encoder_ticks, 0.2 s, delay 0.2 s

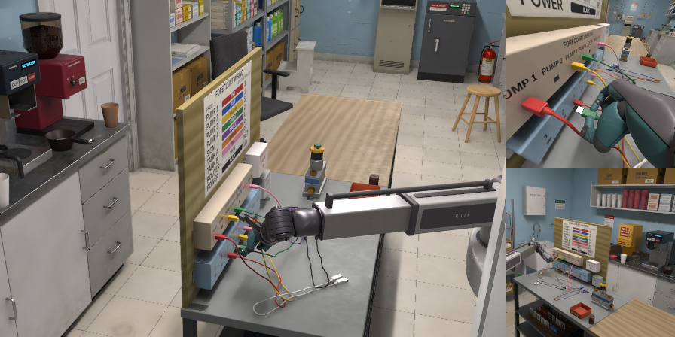R joints -33 92 230 -47 -88 132, 769 278 132, 54 2 -84, 2 -100 -1, 0, tips 18 36 104, 19 59 104, 7 33 70, -8 28 64, -17 30 56. Torso joints 628. Base. Camera 367 1699 1028, 24 -89 -40, -96 -27 2
1676,3096,230,1512,1042,3555,0,18,36,104,19,59,104,7,33,70,-8,28,64,-17,30,56,628,0,0,2048

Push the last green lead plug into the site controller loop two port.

1694,3037,258,1513,1079,3603,0,19,47,98,21,47,97,7,32,70,-8,29,63,-16,30,56,628,0,0,2048
